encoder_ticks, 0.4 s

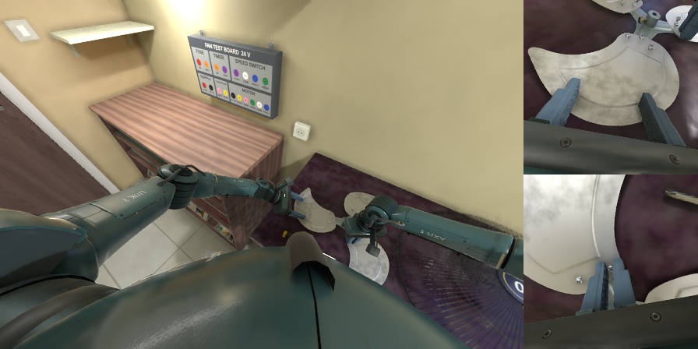R joints 54 48 -91 93 -116 64 -140, 404 -249 769, -1 1 -100, -18 98 1, 8. L joints 58 9 -110 46 -9 29 -111, 502 -67 767, 12 -82 -56, -99 -14 0, 72. Torso joints 469. Base. Head 11 49. Camera 102 16 1395, 65 13 -75, 20 -98 0
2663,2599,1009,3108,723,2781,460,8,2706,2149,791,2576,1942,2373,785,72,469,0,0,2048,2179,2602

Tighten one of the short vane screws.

2614,2596,1079,3102,703,2806,1075,6,2698,2133,772,2548,1935,2375,796,73,467,0,0,2048,2179,2600
